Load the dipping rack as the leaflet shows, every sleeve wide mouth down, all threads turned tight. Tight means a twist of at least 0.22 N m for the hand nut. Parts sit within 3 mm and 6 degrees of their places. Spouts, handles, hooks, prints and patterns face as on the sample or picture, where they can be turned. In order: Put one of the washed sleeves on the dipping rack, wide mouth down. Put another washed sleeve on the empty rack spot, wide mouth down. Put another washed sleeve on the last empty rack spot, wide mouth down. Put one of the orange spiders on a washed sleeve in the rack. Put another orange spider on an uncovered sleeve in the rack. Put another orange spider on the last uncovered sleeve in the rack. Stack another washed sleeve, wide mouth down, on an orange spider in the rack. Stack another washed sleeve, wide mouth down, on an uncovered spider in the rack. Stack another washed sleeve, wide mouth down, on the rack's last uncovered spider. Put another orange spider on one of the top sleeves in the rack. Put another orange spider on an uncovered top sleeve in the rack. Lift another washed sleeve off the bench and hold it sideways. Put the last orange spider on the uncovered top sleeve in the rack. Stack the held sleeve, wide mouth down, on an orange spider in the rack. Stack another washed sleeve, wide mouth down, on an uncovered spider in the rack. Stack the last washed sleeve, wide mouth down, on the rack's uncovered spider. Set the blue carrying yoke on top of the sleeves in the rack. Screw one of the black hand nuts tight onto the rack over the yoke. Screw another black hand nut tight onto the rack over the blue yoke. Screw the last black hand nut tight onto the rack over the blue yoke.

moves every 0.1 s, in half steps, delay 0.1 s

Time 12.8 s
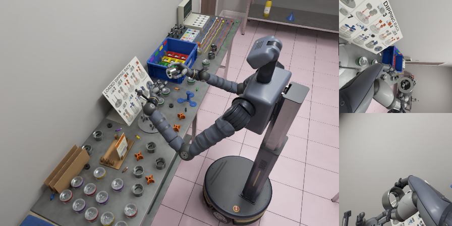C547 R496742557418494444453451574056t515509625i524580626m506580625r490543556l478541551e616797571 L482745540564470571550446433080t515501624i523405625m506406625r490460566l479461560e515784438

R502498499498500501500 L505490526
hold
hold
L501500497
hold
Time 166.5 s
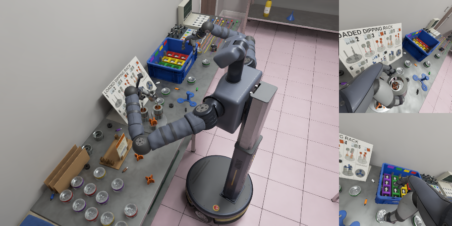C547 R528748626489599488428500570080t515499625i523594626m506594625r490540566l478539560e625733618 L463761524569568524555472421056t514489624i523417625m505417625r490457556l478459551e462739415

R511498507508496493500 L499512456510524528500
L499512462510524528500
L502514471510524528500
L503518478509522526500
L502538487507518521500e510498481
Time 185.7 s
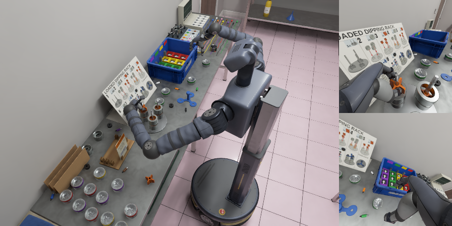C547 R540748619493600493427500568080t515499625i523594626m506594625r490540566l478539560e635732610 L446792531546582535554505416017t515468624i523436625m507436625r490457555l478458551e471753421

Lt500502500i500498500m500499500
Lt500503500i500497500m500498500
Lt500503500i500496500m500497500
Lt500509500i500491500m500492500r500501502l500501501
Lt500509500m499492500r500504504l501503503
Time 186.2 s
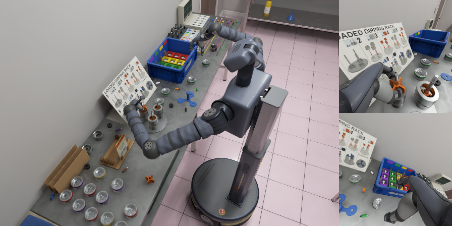C547 R540748619493600493427500568080t515499625i523594626m506594625r490540566l478539560e635732610 L446792531546582534554505416023t515471624i523433625m507433625r490457555l478458551e471753421

Li501496500m499495500r500501505l500501504
Lr500501503l501501503
Li501500501r500499505l501500506
hold
Ll500500504
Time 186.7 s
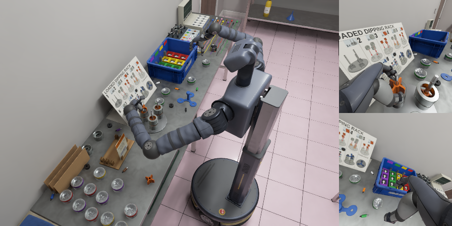C547 R540747619493600493427500568080t515499625i523594626m506594625r490540566l478539560e635732610 L446792531546582534554505416039t515480624i524426625m506426625r490459561l479461556e471753421

Lr500500502
hold
L497484497r500501501
L490460491r500501501e494476494
L481438483498492501500
L472424474495478498500
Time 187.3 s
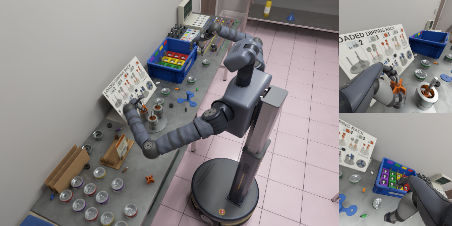C547 R540747619493600493427500568080t515499625i523594626m506594625r490540566l478539560e635732610 L445788530546582535554505416039t515480624i524426626m506426625r490459566l478461560e470751421

L462426460494468496500
L457442445494462496500
L459462428495462498500
L464478413495464498500
L475490401497464497500t500505501i500496500m500496500
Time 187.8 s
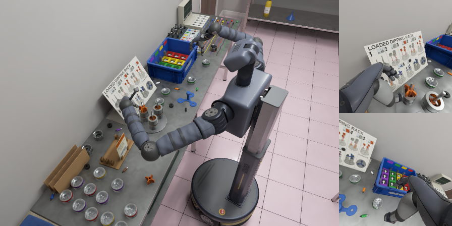C547 R540748619493600493427500568080t515499625i523594626m506594625r490540566l478539560e635732610 L435772518537583543575500434039t515480624i524426626m506426625r490460566l478461560e471740409

L487500392497466499500
L497508391498470501500
L508512391500472500500t500501500
L516516392500474500500
L521518393500474500500
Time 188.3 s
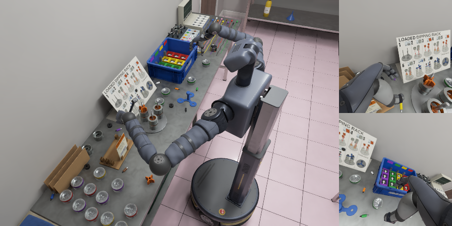C547 R540747619493600493427500568080t515499625i523594626m506594625r490540566l478539560e635732610 L432773487522583551593498463048t515485625i524422626m506422625r490460566l478461560e488729382

L528520394500476500500
L533522397500478500500e581446441
L536524398500478500500
L538524399500476500500
L543526402500478500500
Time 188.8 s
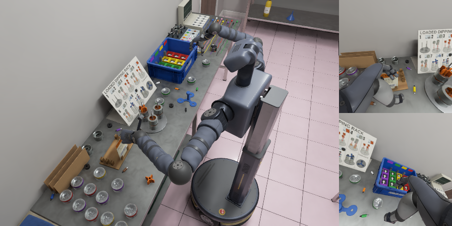C547 R540748619493600493427500568080t515499625i523594626m506594625r490540566l478539560e635732610 L439778461510583555598499482048t515484625i524422626m506422625r490460566l478461560e506717369

L546528403503478501500
L546530405503478501500
L547532407503476501500
L550538408503474501500
L551546411504472501500
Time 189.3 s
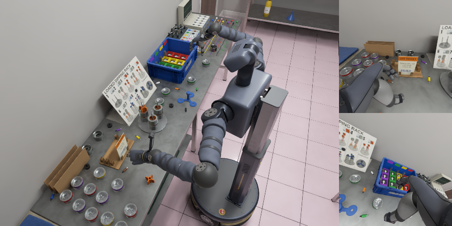C547 R540747619493600493427500568080t515499625i523594626m506594625r490540566l478539560e635732610 L450785435497582557600501504048t515484625i524422626m506422625r490460566l478461560e529710361

L551554422506470500500
L543564438506468500500
L530566459504474501500
L514558480502484499500
L504538494502492499500
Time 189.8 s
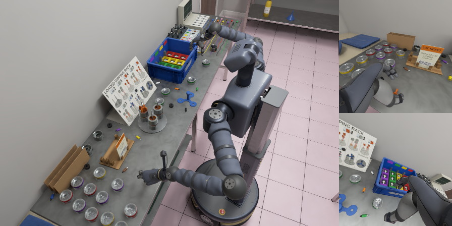C547 R540747619493600493427500568080t515499625i523594626m506594625r490540566l478539560e635732610 L461800417480578559595501531048t515484625i524422626m506422625r490460566l478461560e557730359

L500518500
hold
hold
hold
L500518500
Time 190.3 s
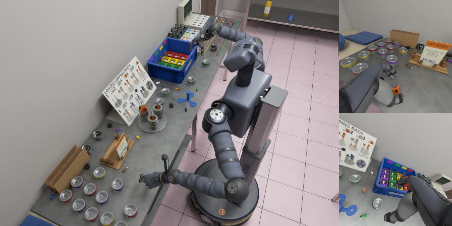C547 R540747619493600493427500568080t515499625i523594626m506594625r490540566l478539560e635732610 L462805416478578559594500534048t515484625i524422626m506422625r490460566l478461560e559736360

L502536499t500495500i500505500m500504500
L501542497m500505500
L501542497t500497500i500502500m500501500
L502536499t501489498i499505499m500505499r500500498l501500498
L501526502t500499500i500501500m500501500r499500500l501500500
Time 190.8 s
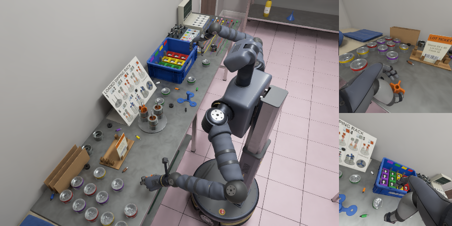C547 R540747619493600493427500568080t515499625i523594626m506594625r490540566l478539560e635732610 L462815416478578559594500534039t515480625i524426626m506425625r490460566l478461560e560744361

L500514500r500500501
Li500498500r500500501l500500501
hold
Lt500495500i500505500m500504500
Lt500488500i500512500m500512500
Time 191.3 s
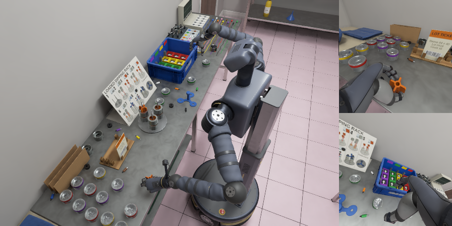C547 R540747619493600493427500568080t515499625i523594626m506594625r490540566l478539560e635732610 L462817416478578559594500534037t515479625i524427625m506427625r490460566l479461560e560746362

Li500512500m500512500
Lt500495499i500502499m500502499
Lt501486495i499504498m500504497r500500498l500500498
Lt503475490i498509496m500509495r500500497
Lt503472489i498514496m499513495r500500497l501500497
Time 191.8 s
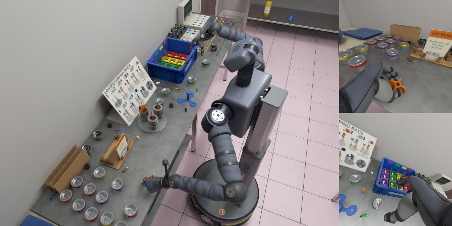C547 R540747619493600493427500568080t515499625i523594626m506594625r490540566l478539560e635732610 L462817416478578559594500534018t515468623i523435625m507434625r490460564l478461558e560746362

Li498515495m499514494r500500497
Lm499515494r500500497l501499498
L500500500t502482494i499511497m499512496r500500497l500500498
Lt502483494i500510497m499510496r500500497l500500498
L500496500i500509497m499510496l500500498
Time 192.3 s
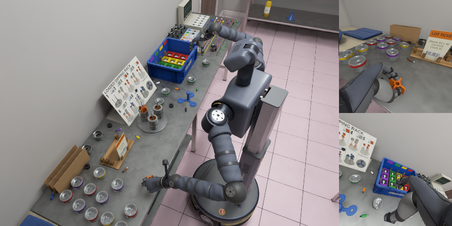C547 R540747619493600493427500568080t515499625i523594626m506594625r490540566l478539560e635732610 L462817416478578559594500534016t515467623i523437625m506435625r490460560l479460555e560746362

L500474500r500499497l500499498
L497448503499502498500
L488434515498512494500l500499498
L477434532499522492500
L466444559500526489500r500499499
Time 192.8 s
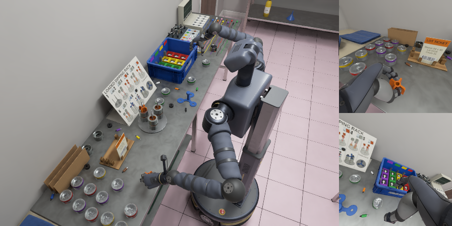C547 R540747619493600493427500568080t515499625i523594626m506594625r490540566l478539560e635732610 L461806418484579559596498529017t515467623i523437625m506435625r490459557l478459552e555735359

L456454579501528491500l500499499
L456458590502526493500t501483494r499499499
L461458593502524495500r499499499
L468458594503524497500e413480525
L471458596505522496500m499511495r500499500e422492526
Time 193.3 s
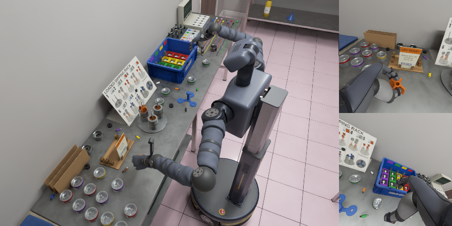C547 R540748619493600493427500568080t515499625i523594626m506594625r490540566l478539560e635732610 L451794440504579562599491505017t515468623i523437625m506435625r490458556l478458551e526716361

L474456594506522498500e434506524
L478456593504522499500t502481493
L483452593504522499500t502482494
L490452595506524498500
L495450593506524500500
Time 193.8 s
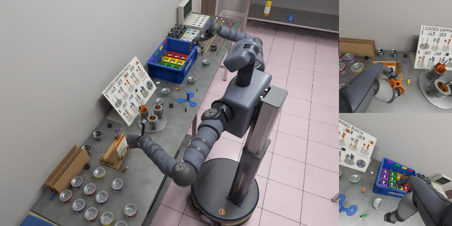C547 R540747619493600493427500568080t515499625i523594626m506594625r490540566l478539560e635732610 L446782466520576562598488483017t515468623i523437625m506435625r490457556l478458551e507718368

L502450593507524502500
L508448593507526502500
L515448590507528502500
L523450587508532504500
L529452585510534503500
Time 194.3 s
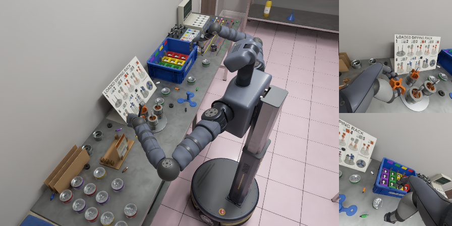C547 R540747619493600493427500568080t515499625i523594626m506594625r490540566l478539560e635732610 L449767493536572559589492455017t515468624i523437625m506435625r490457556l478458551e489727381

L534462577510534503500
L536472566508534505500
L535488551509534507500
L533504539510534509500
L527524527509534507500
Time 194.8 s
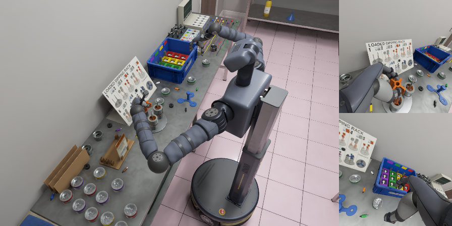C547 R540748619493600493427500568080t515499625i523594626m506594625r490540566l478539560e635732610 L459761509550570550570501429017t515468624i523437625m506435625r490457556l478458551e480733392

L517538517507532508500e485518524
L510544509505522507500
L503538503504512505500t502481494m499512495
L502524499501506502500t502482494i499508498m499511495
hold
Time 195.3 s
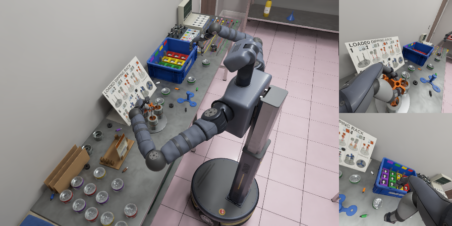C547 R540748619493600493427500568080t515499625i523594626m506594625r490540566l478539560e635732610 L462770512555571544556507418017t515468624i523437625m506435625r490457556l478458551e478737396

hold
hold
L500502500
L503504501497502499500
L503506501497502497500
L503504501497502497500
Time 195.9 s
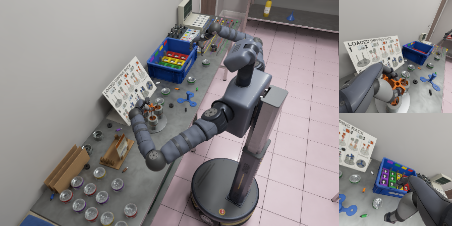C547 R540747619493600493427500568080t515499625i523594626m506594625r490540566l478539560e635732610 L462771512556571543556506417017t515468624i523437625m506435625r490457556l478458551e477737396

L500506500
L500508500
L500510500
L502510499
L499510498t502479493i500509497m499512495
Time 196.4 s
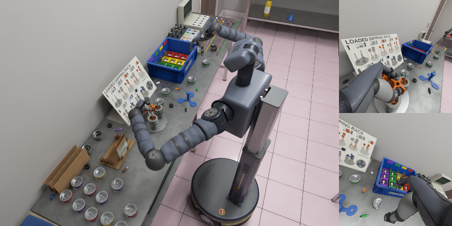C547 R540747619493600493427500568080t515499625i523594626m506594625r490540566l478539560e635732610 L463773512557571541555504417017t515468624i523437625m506435625r490457556l478458551e477738397

L499504498t502481493
Lt502483494i500508497m499511495
hold
Lt502481494m499512495
L499512498t503477491i499511496m499514493
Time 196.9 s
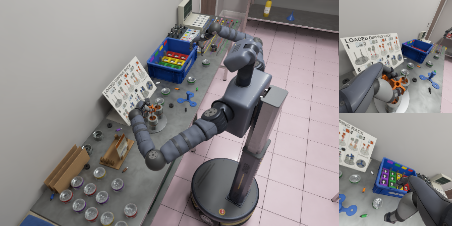C547 R540748619493600493427500568080t515499625i523594626m506594625r490540566l478539560e635732610 L463774512557571541555504417017t515468624i524437625m506435625r490457556l478458551e477738397

L499536498t503478492i499510497m499513494
L499556498498500501500t502481494i499508498m500512495
L501566497t503478492i499510497m500513494
L501560497t503476490i498512496m499515493
L499544498t503475490
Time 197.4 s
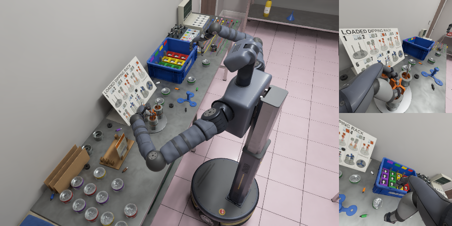C547 R540748619493600493427500568080t515499625i523594626m506594625r490540566l478539560e635732610 L463787512557571541555504417016t515467624i524437625m507435625r490457556l478458551e477743398

L501530497t503476491
L499522498
L499516496
hold
Lt502480493i500510497m499514494
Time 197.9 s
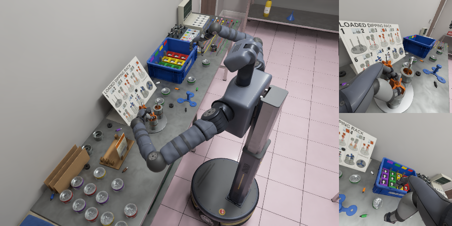C547 R540747619493600493427500568080t515499625i523594626m506594625r490540566l478539560e635732610 L463792512557571541555504417016t515467624i523437625m506435625r490457556l478458551e478745399

Lt502478491i499512496m499515493
hold
L500500500500500500500i499511496
hold
hold
L499500498
L500500500
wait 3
Lt501484495i500508498m500511496
L499502498t500495499i500502500m500503499
L501504496t500501500i500499500m500499500
L501504497498500501500t500502500i500498500m499498500
Lt500503500i500497500m499497500
